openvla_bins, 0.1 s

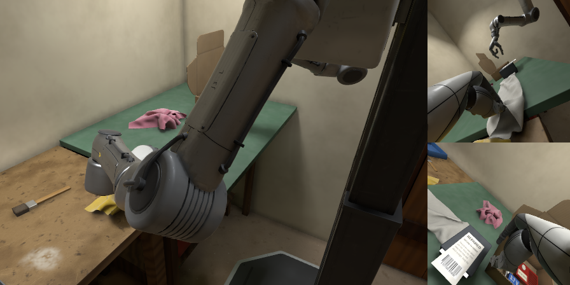R 59 -213 1127, -2 87 50, -94 -18 28, 17, tips 15 28 134, 17 74 136, 7 47 80, -11 43 71. L -171 88 866, 15 49 86, -29 85 -44, 0, tips 18 -48 134, 17 -60 136, 7 -48 69, -11 -45 61. Base. Camera 1350, 3 -87 -50

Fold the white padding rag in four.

128 128 128 128 128 128 41 128 128 128 128 128 128 128 128 128 128 128 128 130 121 127 128 128 128 0 128 128 128 128 128 128 128 128 128 128 128 128 128 128 128
